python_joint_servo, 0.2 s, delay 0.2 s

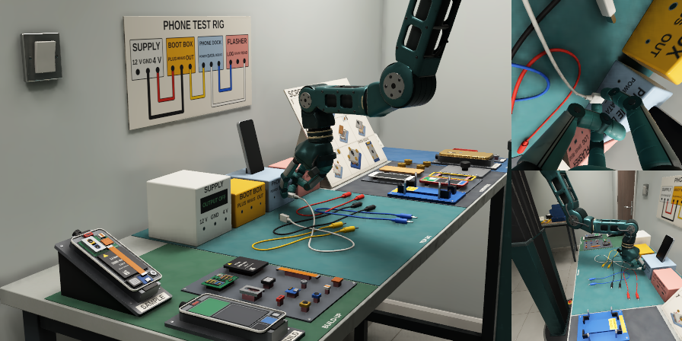R joints 14 11 76 -2 -94 -17, 493 -85 41, 54 2 -84, 84 4 54, 25, tips 0 30 107, 14 8 156, -14 8 156. Torso joints 819. Base. Camera -381 1265 454, 57 -79 -22, -81 -59 -1
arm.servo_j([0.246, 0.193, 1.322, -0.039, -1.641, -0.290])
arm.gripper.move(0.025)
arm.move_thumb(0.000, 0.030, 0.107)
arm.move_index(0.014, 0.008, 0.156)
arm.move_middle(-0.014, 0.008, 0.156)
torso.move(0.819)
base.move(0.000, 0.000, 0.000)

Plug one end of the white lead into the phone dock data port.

arm.servo_j([0.241, 0.209, 1.298, -0.039, -1.632, -0.285])
arm.gripper.move(0.010)
arm.move_index(-0.001, -0.001, 0.149)
arm.move_middle(0.001, -0.001, 0.149)
